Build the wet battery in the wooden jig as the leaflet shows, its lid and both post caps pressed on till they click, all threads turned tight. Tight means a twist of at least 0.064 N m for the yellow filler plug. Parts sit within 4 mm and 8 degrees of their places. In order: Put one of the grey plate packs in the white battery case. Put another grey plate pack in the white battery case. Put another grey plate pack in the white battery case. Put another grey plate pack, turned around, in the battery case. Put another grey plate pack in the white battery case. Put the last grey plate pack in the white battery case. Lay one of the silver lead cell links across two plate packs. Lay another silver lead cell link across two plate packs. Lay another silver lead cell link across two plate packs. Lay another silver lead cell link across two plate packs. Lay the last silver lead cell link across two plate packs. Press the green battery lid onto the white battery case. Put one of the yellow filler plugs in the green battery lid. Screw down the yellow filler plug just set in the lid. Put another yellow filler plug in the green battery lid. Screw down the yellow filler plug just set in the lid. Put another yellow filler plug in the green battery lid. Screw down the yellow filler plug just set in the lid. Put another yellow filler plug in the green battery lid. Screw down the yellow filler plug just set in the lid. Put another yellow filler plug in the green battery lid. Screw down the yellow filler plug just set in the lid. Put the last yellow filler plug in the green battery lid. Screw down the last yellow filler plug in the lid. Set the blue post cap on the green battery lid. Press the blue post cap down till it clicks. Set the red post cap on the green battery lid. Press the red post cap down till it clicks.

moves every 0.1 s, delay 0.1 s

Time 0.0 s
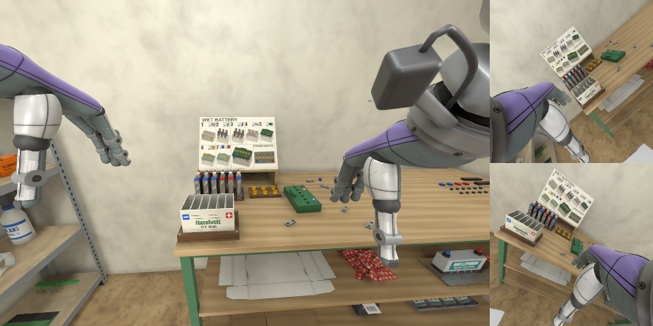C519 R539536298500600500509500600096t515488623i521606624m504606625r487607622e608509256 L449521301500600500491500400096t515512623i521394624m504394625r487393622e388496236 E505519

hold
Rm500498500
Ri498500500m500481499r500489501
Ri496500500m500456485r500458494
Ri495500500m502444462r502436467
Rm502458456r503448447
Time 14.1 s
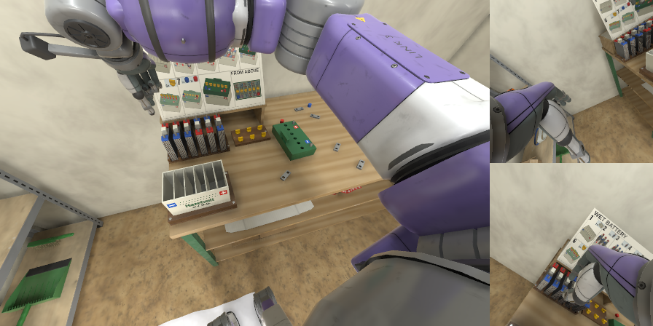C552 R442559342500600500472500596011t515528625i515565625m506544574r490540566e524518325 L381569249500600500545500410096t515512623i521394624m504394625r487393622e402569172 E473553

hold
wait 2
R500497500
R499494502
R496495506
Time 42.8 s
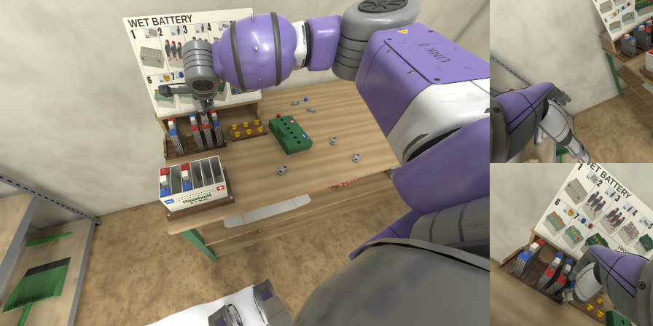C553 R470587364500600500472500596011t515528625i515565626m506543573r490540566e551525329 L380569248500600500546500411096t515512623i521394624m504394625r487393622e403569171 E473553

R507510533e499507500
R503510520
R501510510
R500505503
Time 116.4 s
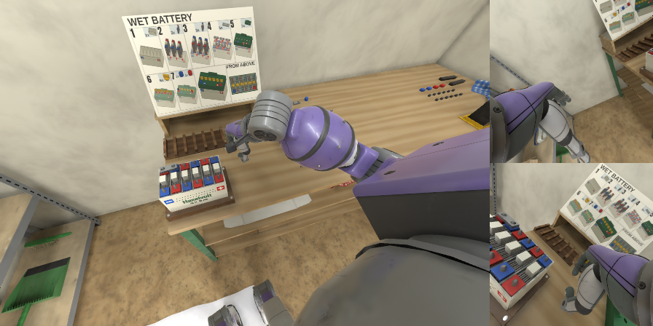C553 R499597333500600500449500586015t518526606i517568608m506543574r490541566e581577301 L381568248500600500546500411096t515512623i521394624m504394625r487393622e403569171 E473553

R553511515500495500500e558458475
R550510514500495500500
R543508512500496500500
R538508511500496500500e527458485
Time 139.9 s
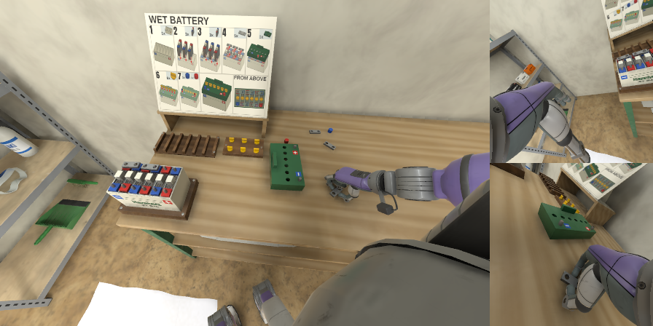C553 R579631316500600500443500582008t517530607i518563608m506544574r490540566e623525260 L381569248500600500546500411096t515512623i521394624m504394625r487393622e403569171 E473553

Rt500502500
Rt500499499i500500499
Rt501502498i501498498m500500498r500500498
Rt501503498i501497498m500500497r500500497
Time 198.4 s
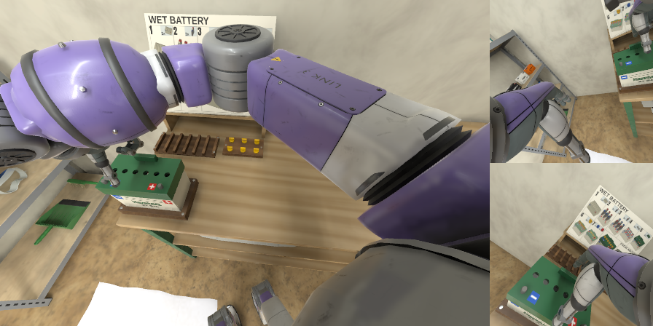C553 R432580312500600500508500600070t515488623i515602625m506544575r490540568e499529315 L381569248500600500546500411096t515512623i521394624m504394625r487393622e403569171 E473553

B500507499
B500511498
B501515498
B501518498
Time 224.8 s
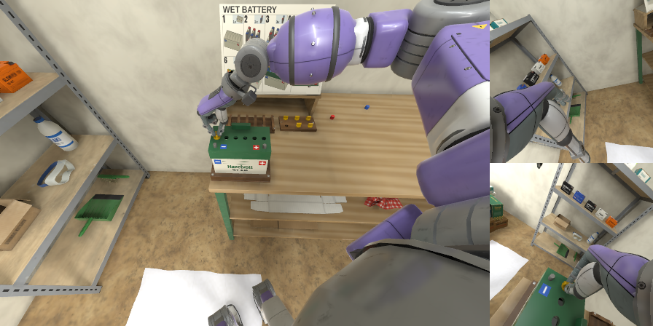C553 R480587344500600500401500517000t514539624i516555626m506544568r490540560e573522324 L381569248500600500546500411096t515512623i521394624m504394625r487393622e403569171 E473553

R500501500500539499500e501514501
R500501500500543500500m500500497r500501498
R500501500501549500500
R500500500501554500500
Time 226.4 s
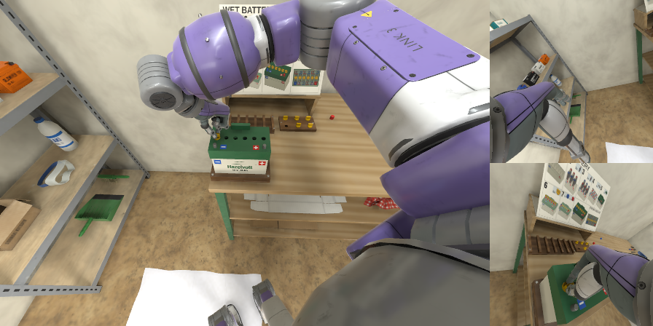C553 R480588344500600500572500570000t510538624i517554626m506545562r490543556e533519328 L381569248500600500546500411096t515512623i521394624m504394625r487393622e403569171 E473553

Ri502488496
hold
hold
hold
R499500500500499500500
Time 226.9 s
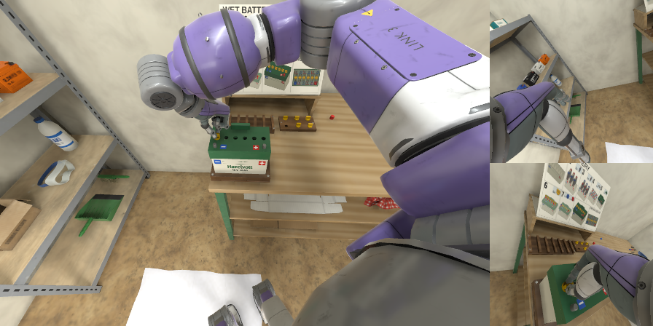C553 R480587344500600500570500571000t511538624i518554626m506545562r490543556e533519328 L381569248500600500546500411096t515512623i521394624m504394625r487393622e403569172 E473553

R500500500500493500500t505506498i500494498
R500499500500485500500t500499500i500499500
R500496500500482500500i500501500
R500494500500483500500t500498500i500502500
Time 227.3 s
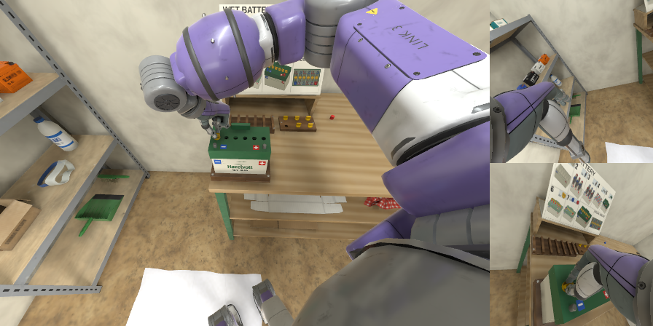C553 R480587344500600500562500579000t511537624i517555626m506545562r490543556e536518328 L381569248500600500546500411096t515512623i521394624m504394625r487393622e403569171 E473553

R500492501500489500500t500498500
R502490502t500497500i500503500
R509487506500498500500t502495500i499507499m500500502r500498504
R518485511500497500500t503496500m500499507r500497506
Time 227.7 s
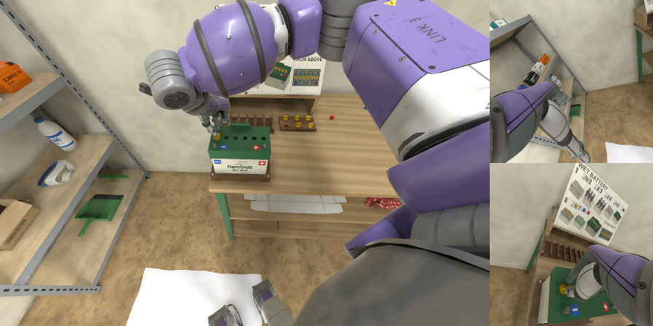C553 R480584345500600500548500588001t511535624i517557626m506545562r490543556e540516328 L381569248500600500546500411096t515512623i521394624m504394625r487393622e403569171 E473553

R528488518500496500500m500499505r500498508e534491498
R537493523500494500500t502499500i499501500m500499507e543494496
R543500527501493500500m500500505r500500504e549500494
R544507528501493500500m500500505e549505492
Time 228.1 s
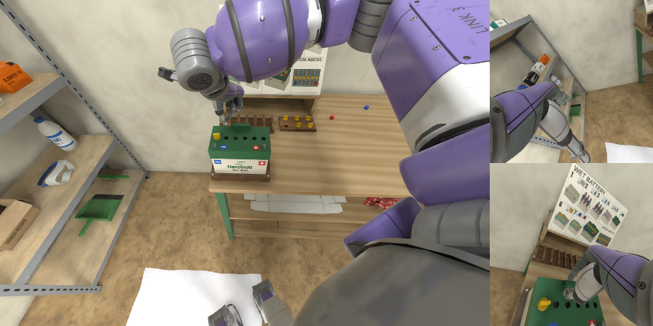C553 R491579352500600501542499591007t514531624i516563625m506544569r490540563e554513328 L380569248500600500546501411096t515512623i521394624m504394625r487393622e403570172 E473553

R545513529501493499500i499500500
R545516529501493499500m500500502r500500501 L500499500
R543519527501493500500
R542521527501493500500e534512486
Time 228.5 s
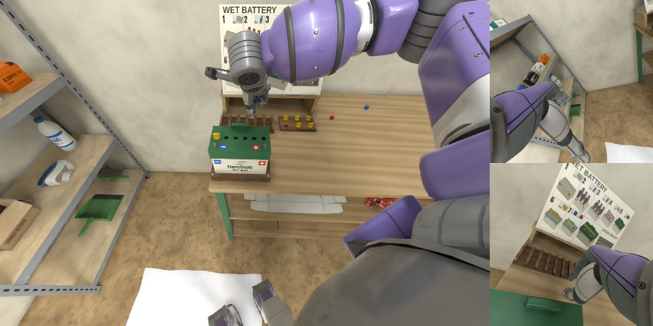C553 R510584364501600502532498595007t515531624i515563625m506544574r490540565e573517323 L381569248500600500546500411096t515512623i521394624m504394625r487393622e403569171 E473553

R541522526501493500500e531510485
R542522526501493500500e528512485
R542524526501494500500e524513486
R542524527501494500500e519511488
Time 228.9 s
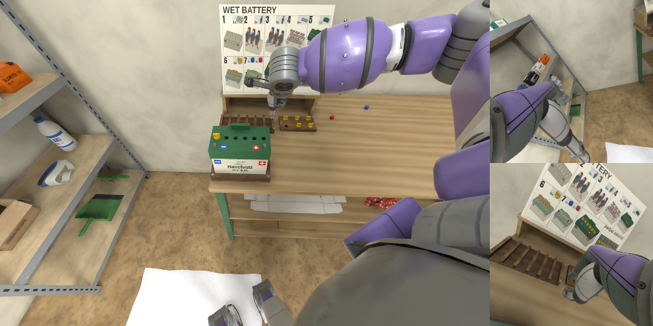C553 R528593375501600502522497598007t515531624i515563625m506544574r490540566e587522317 L381569248500600500546500411096t515512623i521394624m504394625r487393622e403569171 E473553

R541523527501493500500
R541523526501493500500
R540523525502494500500
R538525524502494500500
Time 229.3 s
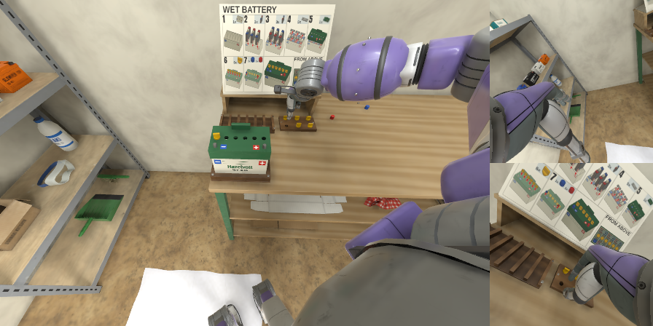C553 R546603386501600503512497599007t515531624i515563625m506544574r490540566e594526312 L381569248500600500546500411096t515512623i521394624m504394625r487393622e403569171 E473553

R531524520501495500500
R521522514501497500500
R512517508
R505511503500499500500
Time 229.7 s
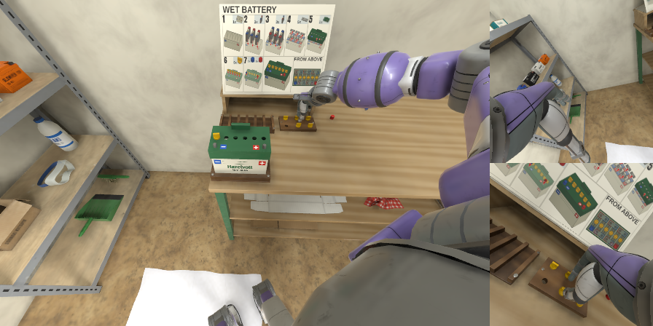C553 R560613395501600505505495600007t515531624i515563625m506544574r490540566e594530312 L381569248500600500546500411096t515512623i521394624m504394625r487393622e403569171 E473553

R501505501
hold
hold
hold
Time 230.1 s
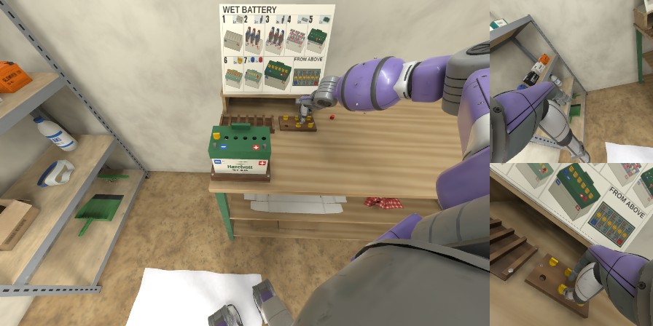C553 R561616396500600505504495600007t515531624i515563625m506544574r490540566e593531313 L381569248500600500546500411096t515512623i521394624m504394625r487393622e403569171 E473553

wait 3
R500505500501501500500
R500510500501502501500
R500512500500502501500
R500511500
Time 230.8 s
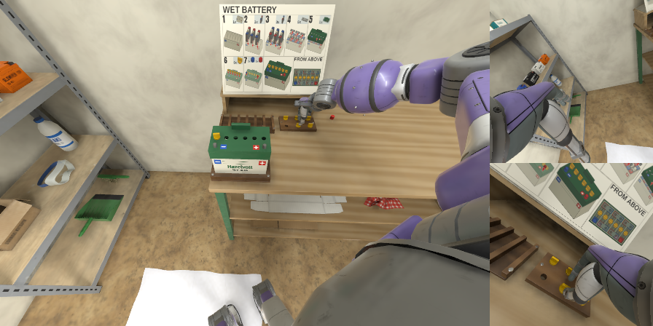C553 R561618396500600506505494600007t515531624i515563625m506544574r490540566e593532313 L381569248500600500546500411096t515512623i521394624m504394625r487393622e403569171 E473553

R500507500
hold
hold
Rt500502500i500498500
Rt500504500i500496500
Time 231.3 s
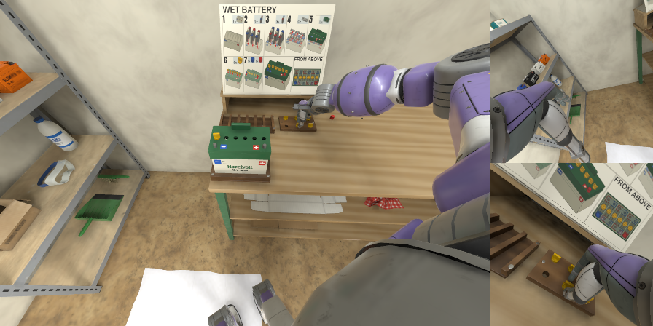C553 R561621396500600505506495600007t515531624i515563625m506544574r490540566e592534314 L381569248500600500546500411096t515512623i521394624m504394625r487393622e403569171 E473553

hold
Rt500504500i500495500
Rt500504500i500495500
hold
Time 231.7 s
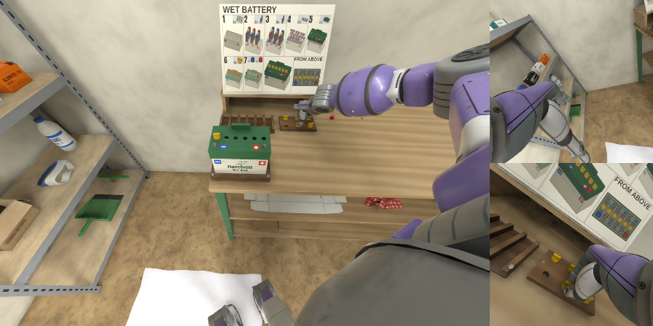C553 R561621396500600505506495600000t515535624i516558626m506544574r490540566e592534314 L381569248500600500546500411096t515512623i521394624m504394625r487393622e403569171 E473553

Rt500504500i500495500
Rt500501500i500499500
Rt501504499i501494498m500500499r500500499
Rt501509497i502490496m500500497r500500497
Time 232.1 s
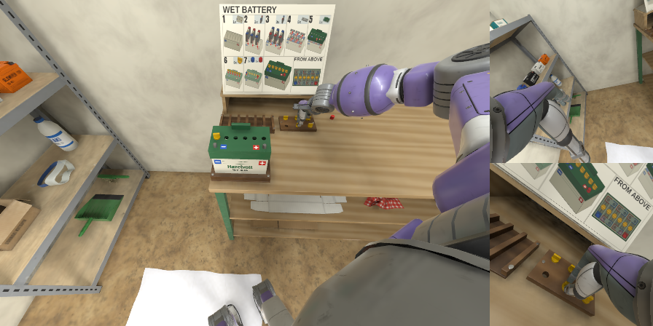C553 R561621396500600505506495600000t515537625i516556626m506544574r490540566e592534314 L381569248500600500546500411096t515512623i521394624m504394625r487393622e403569171 E473553

Rt501512495i502487494
Ri502488495m500500497r500500497
Rt501513495i502487495m500500497r500500497
Rt502512496m500500497
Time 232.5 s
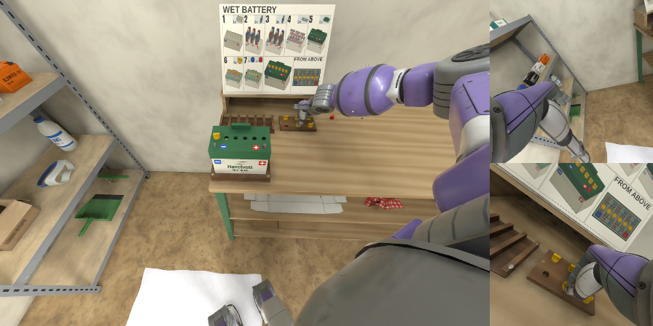C553 R561621396500600505506495600000t515538624i516554625m506544571r490540563e592534314 L381569248500600500546500411096t515512623i521394624m504394625r487393622e403569171 E473553

R500499500m500500497r500500497
R500496500
R499491499500498500500m500500497r500501497
R494482496500493500500
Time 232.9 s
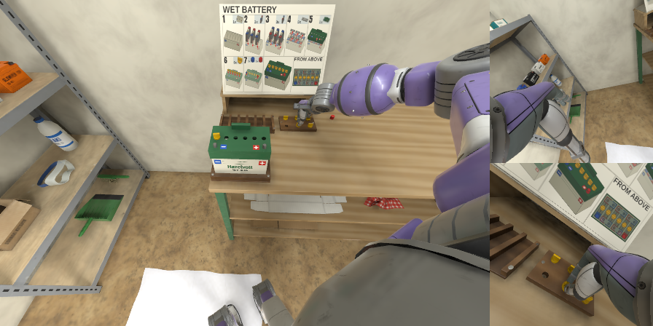C553 R561620396500600505506495600000t515538624i516554625m507544568r490540559e592533314 L381569248500600500546500411096t515512623i521394624m504394625r487393622e403569171 E473553

R488474491500486500500
R480469485499475499500t502513496m500500497r500501498
R473469481499467499500
R469472479499463500500
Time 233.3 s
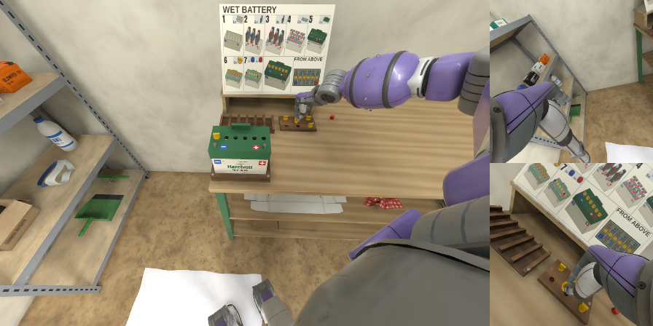C553 R555609391499600505478495598000t515538624i516554625m507544564r490542557e597530310 L381569248500600500546500411096t515512623i521394624m504394625r487393622e403569171 E473553

R468476478499461500500m500501499r500501499
R467477477499460500500
R466475476499458500500
R465475475499457500500
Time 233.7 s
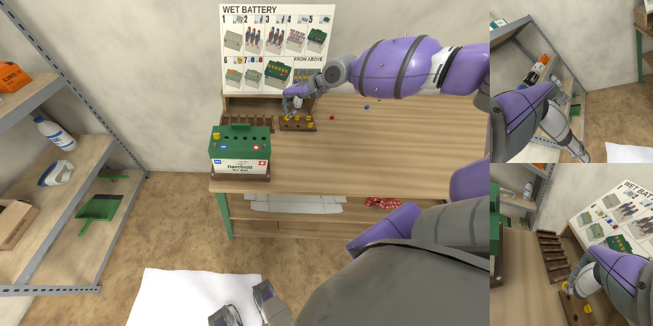C553 R541598381498600503429496570000t515538624i516554625m507545563r490543555e600527307 L381569248500600500546500411096t515512623i521394624m504394625r487393622e403569171 E473553

R464475475499457500500
R464476476499458500500
R464475475498458500500
R464476475498457499500
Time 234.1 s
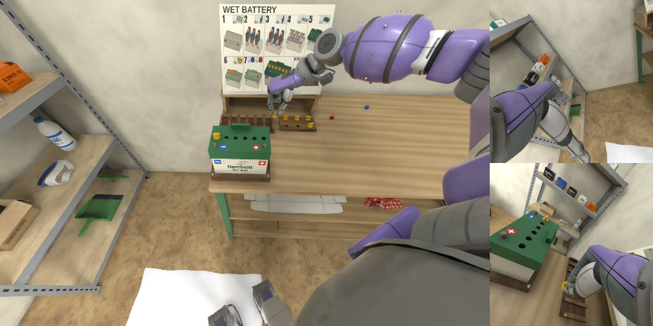C553 R526588371497600502401497516000t515538624i516554625m507545563r490543555e596527311 L381569248500600500546500411096t515512623i521394624m504394625r487393622e403569171 E473553

R464476475499457499500e465491523
R465479476500458499500e462490522
R467482477500461499500e462492519
R471487479499466499500e463495517
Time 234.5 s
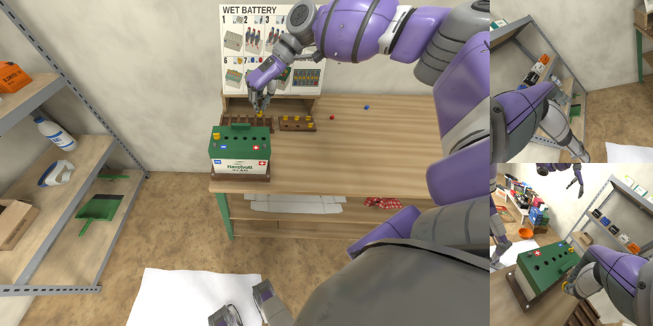C553 R511578361498600500410499456000t515538624i516554625m507545563r490543555e583524320 L381569248500600500546500411096t515512623i521394624m504394625r487393622e403569172 E473553

R476490483499472499500
R480496486500475500500
R480502486500475500500
R475506483500471499500
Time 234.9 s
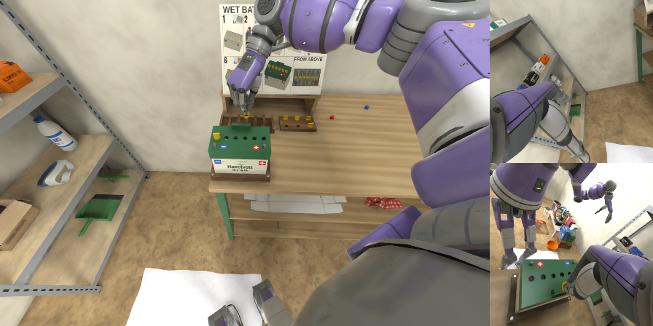C553 R501575354499600500437499423000t515538624i516554625m507545563r490543555e569522326 L381569248500600500546500411096t515512623i521394624m504394625r487393622e403569171 E473553

R471510480500467499500e456501508
R472513481500468500500
R477515484501473500500
R486515489501482500500
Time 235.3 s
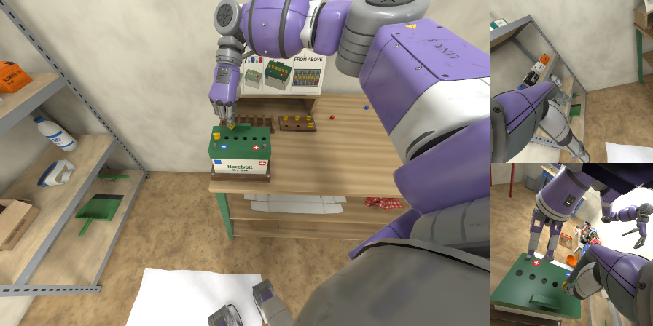C553 R490579346500600500477500403000t515538624i516554625m507545563r490543555e552523329 L381569248500600500546500411096t515512623i521394624m504394625r487393622e403569171 E473553

R493511495500491500500
R498506498500497500500
hold
R500500500
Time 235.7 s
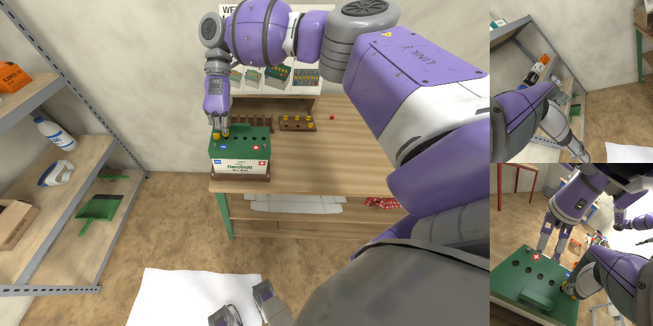C553 R487584344500600500490500400000t515538624i516554625m507545563r490543555e545526329 L381569248500600500546500411096t515512623i521394624m504394625r487393622e403569171 E473553

hold
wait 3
R500500500500499500500
R500502499500497500500
R500504499500496500500
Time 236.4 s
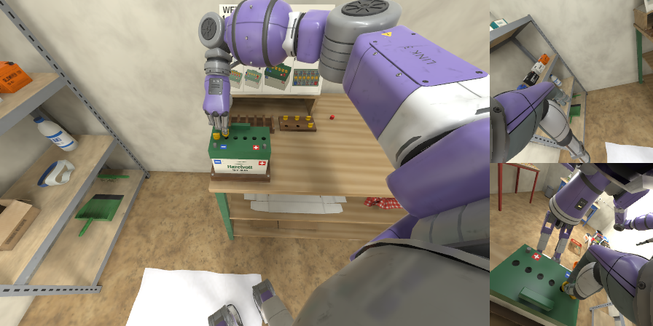C553 R487584344500600500491500400000t515538624i516554625m507545563r490543555e545526329 L381569248500600500546500411096t515512623i521394624m504394625r487393622e403569171 E473553

R500505500
R501506501500499500500
R501506500500499500500
R501505500
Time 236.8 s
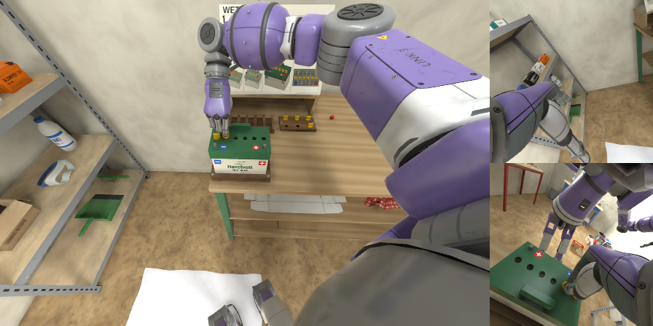C553 R487586344500600500494500400000t515538624i516554625m507545563r490543555e544527329 L381569248500600500546500411096t515512623i521394624m504394625r487393622e403569171 E473553

hold
hold
R500501501500514500500e511497500
R500501501500529500500
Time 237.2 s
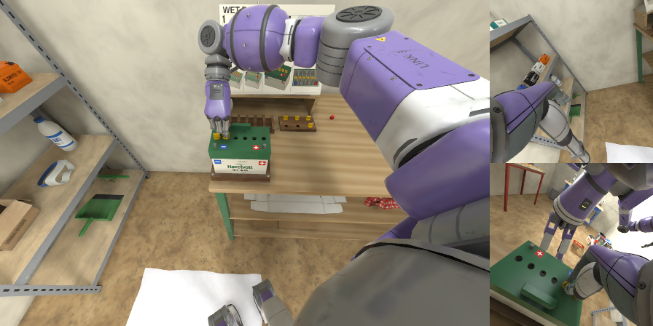C553 R487587344500600500493500400000t515538624i516554625m507545563r490543555e544528329 L381569248500600500546500411096t515512623i521394624m504394625r487393622e403569172 E473553

R500501500500544500500
R500501500500554500500e552496493
R500501501500560500500
R500501501500560501500e551489486
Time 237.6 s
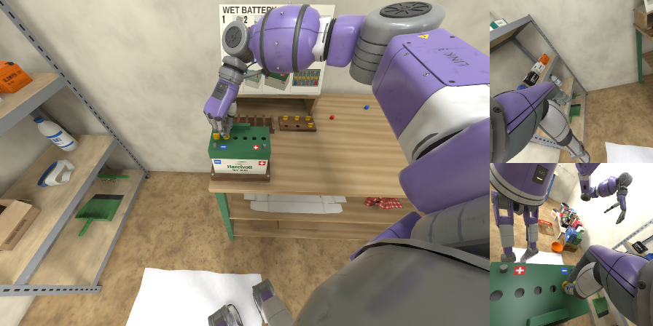C553 R487587344501600501432501427000t515539624i516554625m507545563r490543555e559526328 L381569248500600500546500411096t515512623i521394624m504394625r487393622e403570172 E473553

R500501501500553501500
R500501501500546501500e528482488
R500501501500541501500
R501501501500538501500
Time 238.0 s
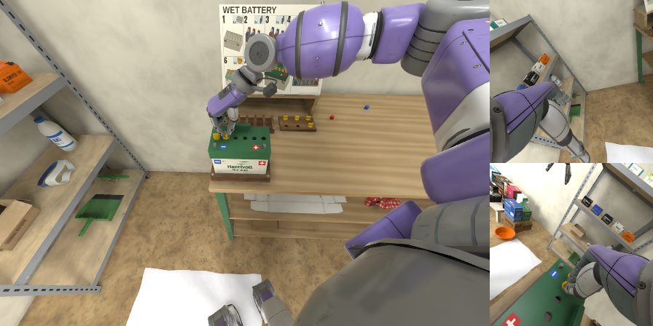C553 R487587344501600500400501492000t515538624i516554625m507545563r490543555e576520323 L381569248500600500546500411096t515512623i521394624m504394625r487393622e403569172 E473553

R501501500500534500500e506488495
R500501500500532500500e504501498
R500501500500535500500e505513500
R500501501500539500500t504513496i502488496
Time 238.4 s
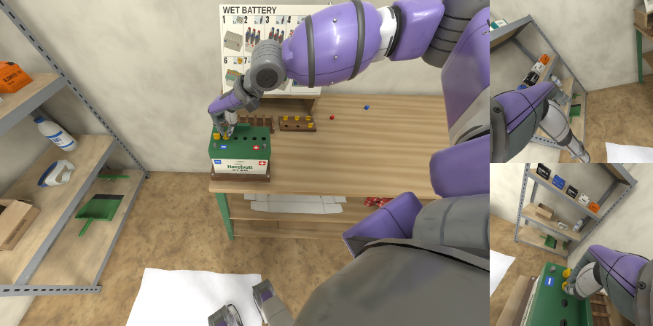C553 R487587344500600500409501541000t514538624i516554625m507545563r490543555e579516321 L381569248500600500546500411096t515512623i521394624m504394625r487393622e403569171 E473553

R500501501500544500500
R500501501501550500500
R500501501501556500500
R500501501500559500500e449500515
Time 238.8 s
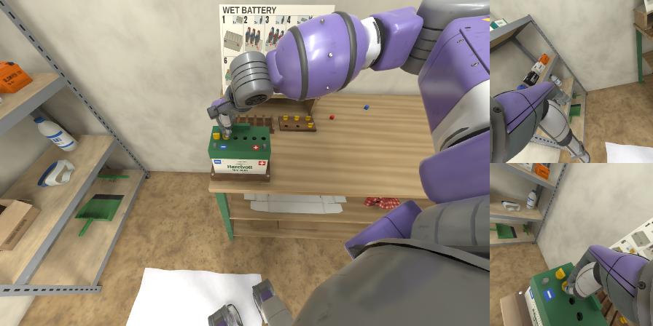C553 R487587344500600500454500589000t515538624i516554626m507545563r490543555e574520323 L381569248500600500546500411096t515512623i521394624m504394625r487393622e403569172 E473553

R500501501500561499500
R500501500501545499500
R500501500500522499500
hold
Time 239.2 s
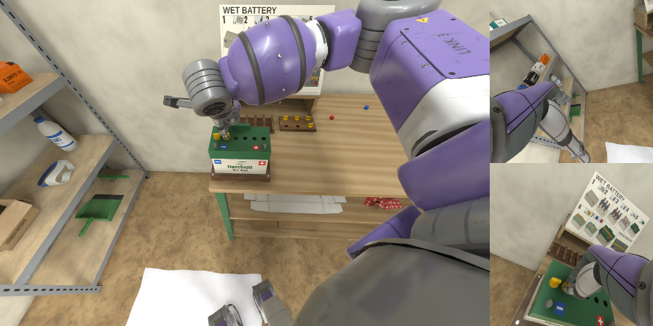C553 R487587344499600501524499597000t514538624i516553626m507545563r490543555e555521329 L381569248500600500546500411096t515512623i521394624m504394625r487393622e403569172 E473553

hold
R500500500500498499500i502490496
R500499500500488499500t502506498i501495498
R500497500500475499500t500499500i499500500e523493497
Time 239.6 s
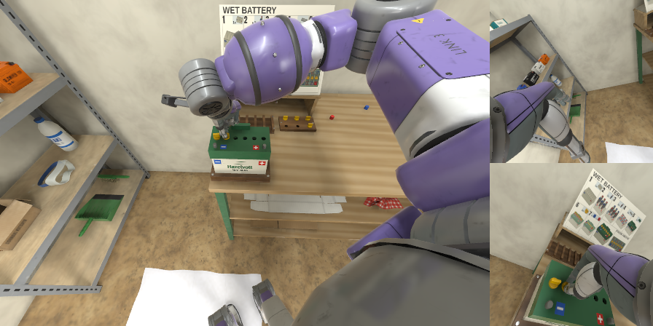C553 R487587344500600500523500597000t515538625i517554626m507545563r490543555e554521329 L381569248500600500546500411096t515512623i521394624m504394625r487393622e403569172 E473553

R500494501499459500500i500501500
R500492500499447500500t499499500i500501500e550495487
R501493499500444500500t500498500i500502500e549498484
R501496499500445501500t500497500i500503500e540496484
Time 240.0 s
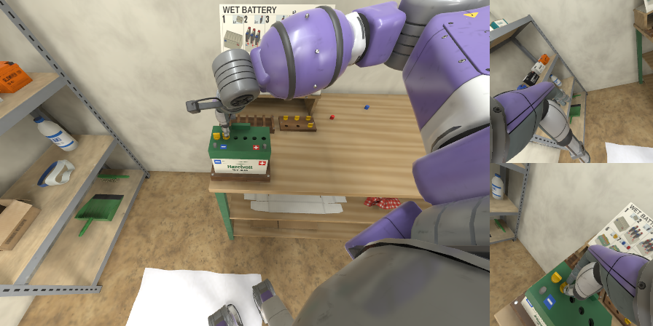C553 R487585344501600500461501592000t515536625i516555626m507545563r490543555e568519326 L380569248500600501546501411096t515512623i521394624m504394625r487393622e403570172 E473553

R501499500499451501500t500496500i499506500m500498503r500498505e526496488
R500499501499458501500m500497505r500499505
R500499501499462501500t500499500m500500506r500499505
R500499501500463501500m500500504r500499506
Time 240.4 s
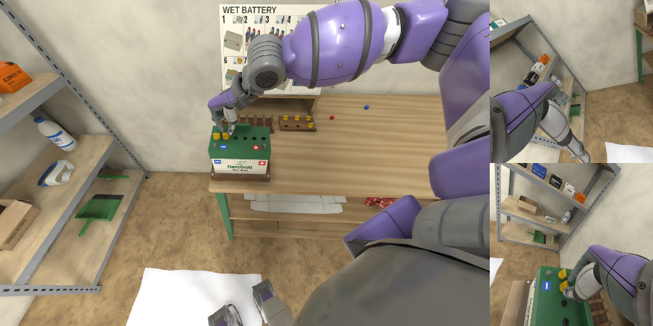C553 R487584344501600500412501547005t515532625i516560626m507543567r490541560e580518320 L381569248500600500546500411096t515512623i521394624m504394625r487393622e403569171 E473553

R500500501500463501500
R499500500500464500500m500500502r500499504e494518505
R499500499500462500500m500500502
R500501499500455500500r500500501
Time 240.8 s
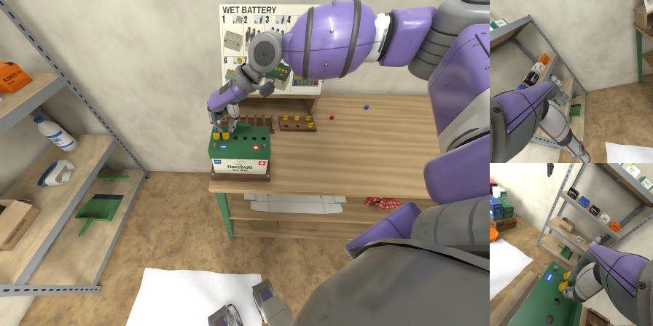C553 R487584344501600500400501495005t515532625i515561626m507543570r490540565e579522321 L381569248500600500546500411096t515512623i521394624m504394625r487393622e403569171 E473553

R500500500500449500500m499500502e467510513
R499501500500444500500m499500502
R499502500500441500500m500500502e446506514
R500505499500439500500m500500502
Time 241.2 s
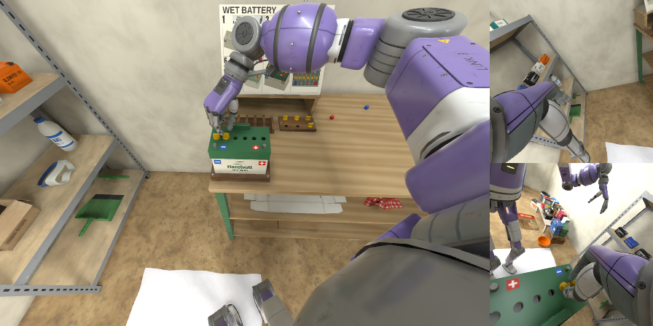C553 R487584344500600500431500427005t515532625i515561626m506543572r490540566e566527327 L381569248500600500546500411096t515512623i521394624m504394625r487393622e403569171 E473553

R500506500500441499500
R500505500500458499500e458501502
hold
R501500500501497499500
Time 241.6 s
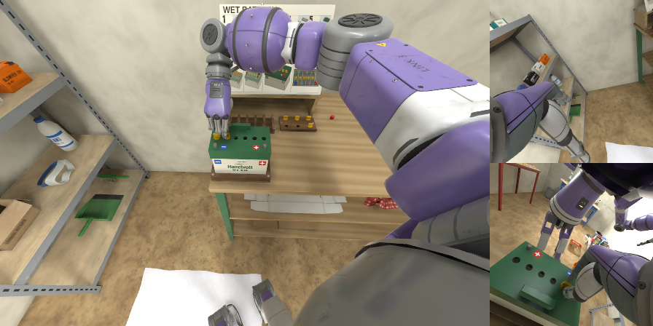C553 R487586344499600499493499400005t515532625i515561626m506543574r490540566e545530329 L381569248500600500546500411096t515512623i521394624m504394625r487393622e403569171 E473553

hold
Rt500503500i500497500
R500502501t500507500i501494500
R500504501500503500500i501494500
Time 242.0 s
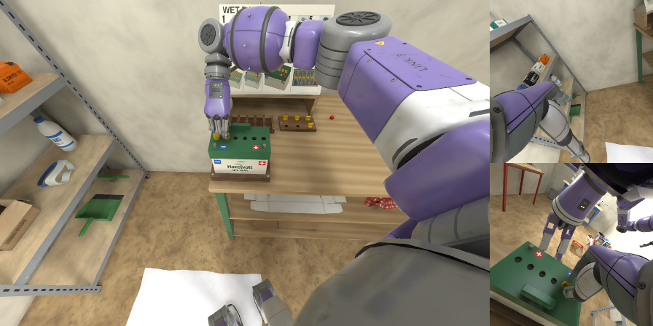C553 R487586344500600500494500400003t515533625i515560626m506543574r490540566e544529329 L381569248500600500546500411096t515512623i521394624m504394625r487393622e403569171 E473553

R500504500500511500500t500506500i501494500
R501501500500520500500t500506500i500497500
R501501500501535500500t501505498i501494498e534498498
R501501500501551500500t502510496i502490496m500500497r500500497
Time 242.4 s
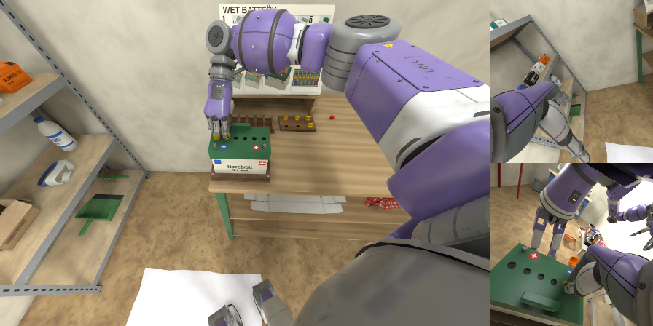C553 R487587344500600500472500404000t514539626i516556627m506543574r490540566e548530329 L381569248500600500546500411096t515512623i521394624m504394625r487393622e403569172 E473553

R501501500500559500500t502513494i502486494
R501501501500561500500t503513495m500500497r500500497e553492487
R500501501500555501500m500500497r500500497
R500501500500547501500m500500497e531484488
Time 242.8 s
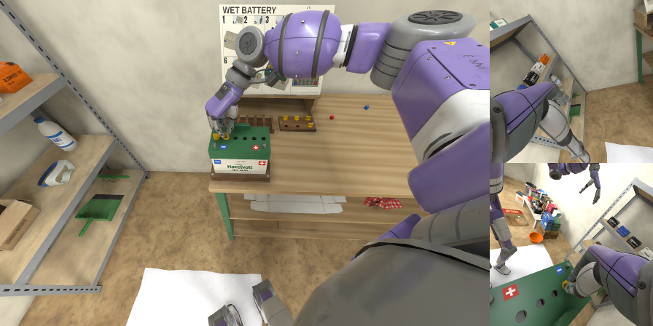C553 R487587344501600500410501457000t514540624i516556626m506543571r490540563e569528326 L381569248500600500546500411096t515512623i521394624m504394625r487393622e403569172 E473553

R501501500500542500500m500500497r500500497
R501501500500539500500
R501501500500536500500m500500497r500501497
R501501500500536500500
